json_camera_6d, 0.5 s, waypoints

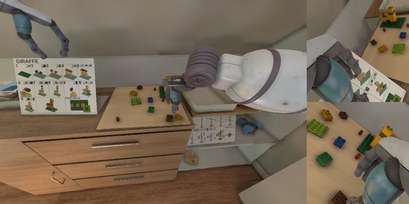R 91 16 503, -1 80 61, -15 -60 79, 46, tips 21 25 153, 30 91 154, 6 91 155. L -400 -198 408, 0 82 58, -60 47 -65, 46, tips 22 -25 153, 29 -91 154, 5 -91 154. Base. Camera 1247, 0 -80 -59
{"right": {"position": [0.091, 0.016, 0.503], "rotation": [-0.989, 0.086, -0.124, -0.151, -0.599, 0.786], "gripper": 0.046, "thumb": [0.021, 0.025, 0.153], "index": [0.030, 0.091, 0.154], "middle": [0.006, 0.091, 0.155]}, "left": {"position": [-0.400, -0.198, 0.408], "rotation": [0.802, 0.345, -0.487, -0.597, 0.465, -0.654], "gripper": 0.046, "thumb": [0.022, -0.025, 0.153], "index": [0.029, -0.091, 0.154], "middle": [0.005, -0.091, 0.154]}, "base": [0.000, 0.000, 0.000]}

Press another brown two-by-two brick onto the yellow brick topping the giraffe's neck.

{"right": {"position": [0.091, 0.045, 0.486], "rotation": [-0.984, -0.110, 0.140, 0.178, -0.594, 0.785], "gripper": 0.046, "thumb": [0.021, 0.024, 0.153], "index": [0.030, 0.090, 0.154], "middle": [0.006, 0.091, 0.155]}, "left": {"position": [-0.400, -0.198, 0.408], "rotation": [0.802, 0.345, -0.487, -0.597, 0.465, -0.654], "gripper": 0.046, "thumb": [0.022, -0.025, 0.153], "index": [0.029, -0.091, 0.154], "middle": [0.005, -0.091, 0.154]}, "base": [0.000, 0.000, 0.000]}
